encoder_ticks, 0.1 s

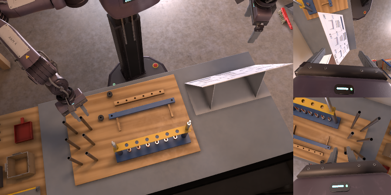R joints 90 100 -102 121 -59 -9 -83, 400 -409 241, 34 7 -94, 19 -98 -1, 30. L joints 156 39 -147 102 -76 43 -167, 463 298 475, 0 0 -100, -86 50 0, 110. Torso joints 863. Base. Camera 831 -284 1216, -36 15 -92, 45 89 -3
3074,3191,888,3429,1373,1948,1101,30,3825,2497,377,3212,1179,2542,148,110,863,0,0,2048

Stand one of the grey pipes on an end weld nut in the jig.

3093,3217,844,3428,1388,1922,1116,30,3821,2494,377,3207,1180,2543,146,110,862,0,0,2048
